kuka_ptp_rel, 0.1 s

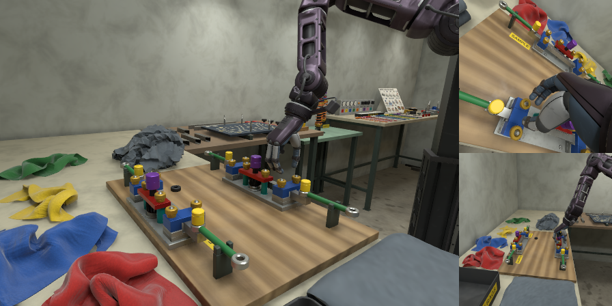R joints 9 117 -73 124 19 -26 120, 220 -476 122, -15 14 -98, 70 -68 -20, 28, tips 12 19 105, 20 60 105, 5 59 105, -8 34 53, -18 33 49. Torso joints 728. Base. Camera 877 -339 319, -89 -39 -25, -41 91 3

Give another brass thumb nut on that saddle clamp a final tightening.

PTP_REL {A1 0.45, A2 -1.31, A3 -1.61, A4 1.09, A5 -1.25, A6 -3.30, A7 4.50}
SET_ring({ring_x 0.0, ring_y -0.2, ring_z 1.0})
